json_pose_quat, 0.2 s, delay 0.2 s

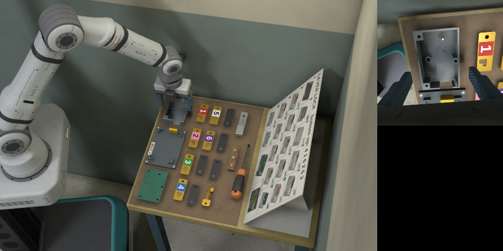R 544 169 60, -1 -1 -100, 95 -30 0, 88. Base. Camera 645 -918 1544, -4 56 -83, 99 -6 -8
{"arm": {"position": [0.544, 0.169, 0.060], "rotation": [0.001, 0.808, 0.590, -0.004], "gripper": 0.088}, "base": [0.000, 0.000, 0.000]}

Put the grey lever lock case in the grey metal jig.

{"arm": {"position": [0.547, 0.180, 0.057], "rotation": [0.001, 0.810, 0.586, -0.001]}}
